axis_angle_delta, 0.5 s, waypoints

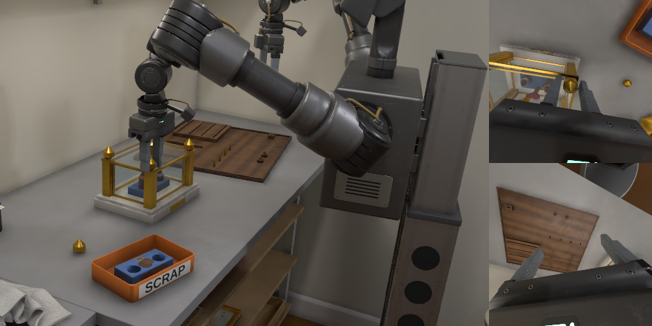R 366 -285 1082, 0 0 -100, -46 89 0, 110. L 522 182 940, 0 0 -100, 24 97 0, 33. Base. Camera 40 1338 1423, 21 -91 -35, -96 -25 8

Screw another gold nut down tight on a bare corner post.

right position: 0.0 0.0 0.0
left position: 0.0 0.0 0.1; rotation: 0.00 0.00 -1.00 35.4; gripper: 1.6
base: 0.0 0.0 0.0
